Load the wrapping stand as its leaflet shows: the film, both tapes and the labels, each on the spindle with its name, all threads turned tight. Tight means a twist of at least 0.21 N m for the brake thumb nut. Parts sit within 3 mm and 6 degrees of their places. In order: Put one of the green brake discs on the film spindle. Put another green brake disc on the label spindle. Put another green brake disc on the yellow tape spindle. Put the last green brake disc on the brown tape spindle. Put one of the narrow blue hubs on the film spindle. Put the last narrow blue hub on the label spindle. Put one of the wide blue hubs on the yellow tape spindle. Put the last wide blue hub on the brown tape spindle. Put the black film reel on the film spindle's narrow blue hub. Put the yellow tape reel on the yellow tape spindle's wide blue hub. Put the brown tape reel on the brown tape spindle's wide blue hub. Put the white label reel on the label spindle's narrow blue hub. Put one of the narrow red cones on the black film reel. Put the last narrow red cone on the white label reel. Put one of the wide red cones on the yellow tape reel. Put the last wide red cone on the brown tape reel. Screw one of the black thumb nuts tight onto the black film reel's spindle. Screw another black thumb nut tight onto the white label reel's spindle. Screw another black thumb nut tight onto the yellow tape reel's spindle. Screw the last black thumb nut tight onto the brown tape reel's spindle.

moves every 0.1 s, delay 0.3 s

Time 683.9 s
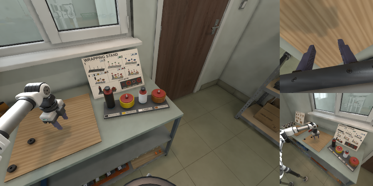C542 R394642341500600500498500600052e414576253

R447513482500488500500
R447514485500488501500
R448514487500489501500
R456513492500491501500
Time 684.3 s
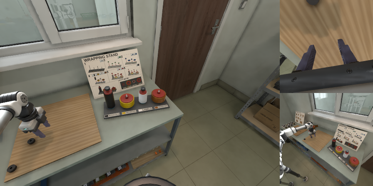C542 R372647333501600500482500598052e414579253

R467510495500494501500
R483506499500497501500
hold
hold
